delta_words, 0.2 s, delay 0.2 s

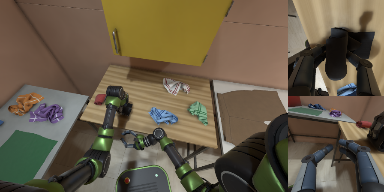R -129 795 246, -92 21 34, 29 -26 92, 14, tips 0 -16 145, 12 15 147, -12 15 147. L -150 775 425, -10 97 -21, 42 23 88, 22, tips 0 21 146, 12 -19 147, -12 -19 147. Base. Head -9 54. Camera 1595, 0 81 58, 100 0 0

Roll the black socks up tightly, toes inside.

R right 0t500499501i500500500m500499500 L up 3 near 1 tipnear 14 tipleft 7 close 3t500498499i500502499m500501499 B500500500 E500500
